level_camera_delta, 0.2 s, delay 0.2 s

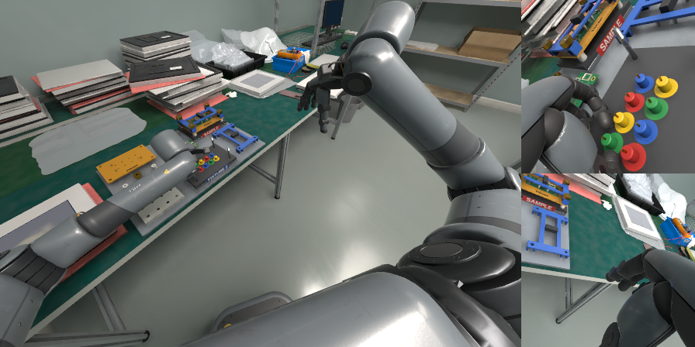R 147 262 441, 0 100 0, -29 0 96, 96, tips 17 -13 122, 29 106 123, 6 107 125, -18 107 121. L -258 493 470, -1 100 2, 28 3 -96, 13, tips 17 -25 107, 26 -66 109, 6 -44 70, -13 -41 62. Base. Camera 526, 0 75 66, 100 0 0

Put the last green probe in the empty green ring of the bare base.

R500500500 L499488500500500500503t500503500i500499500m500500505r500500504 B500500500
